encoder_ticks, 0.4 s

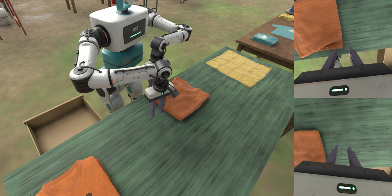R joints 88 49 -84 97 90 -95 -107, 481 -255 941, -1 0 -100, -43 -90 0, 39. L joints 86 -2 -83 93 87 -98 81, 355 -85 943, 0 1 -100, -23 -97 0, 50. Torso joints 356. Base. Camera 709 -711 1544, -38 59 -71, 82 57 4
3049,2609,1095,3153,3068,967,830,39,3028,2027,1109,3106,3035,933,2973,50,356,0,0,2048

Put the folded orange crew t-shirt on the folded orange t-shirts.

3029,2785,1114,3269,3087,956,863,34,3029,2026,1108,3106,3034,932,2973,50,356,0,0,2048
